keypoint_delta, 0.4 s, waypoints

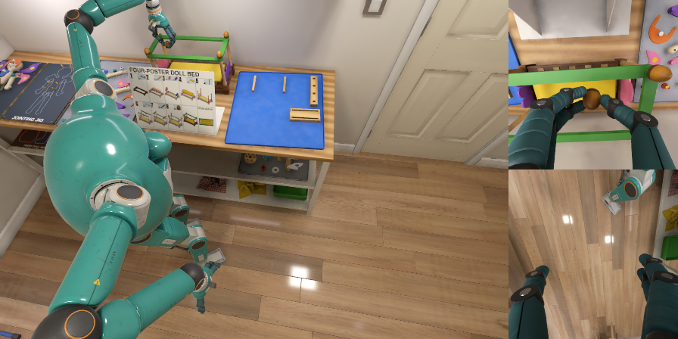R -208 959 106, 0 100 1, 22 -1 97, 126, tips 0 -75 146, 12 74 147, -12 74 147. L -467 752 1170, 0 100 -1, -97 1 26, 17, tips 0 17 145, 12 -17 146, -12 -17 147. Base. Camera 1024, -5 86 51, 100 5 0

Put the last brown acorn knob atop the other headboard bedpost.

R500500500i500500500m500500500 L500500500515499496486500503t500485494i500510496m500512496 B471551458
